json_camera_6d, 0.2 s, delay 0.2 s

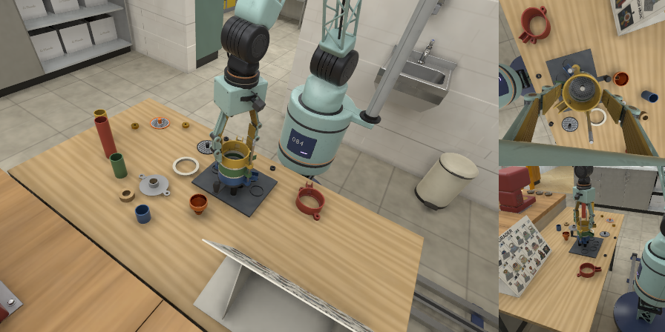R -46 -53 884, -11 71 70, -82 33 -46, 108. Base. Camera 774, 11 -71 -70
{"arm": {"position": [-0.046, -0.053, 0.884], "rotation": [0.559, 0.626, -0.544, -0.822, 0.334, -0.462], "gripper": 0.108}, "base": [0.000, 0.000, 0.000]}

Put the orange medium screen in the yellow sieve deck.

{"arm": {"position": [-0.045, -0.062, 0.875], "rotation": [0.560, 0.625, -0.544, -0.822, 0.334, -0.462], "gripper": 0.108}, "base": [0.000, 0.000, 0.000]}
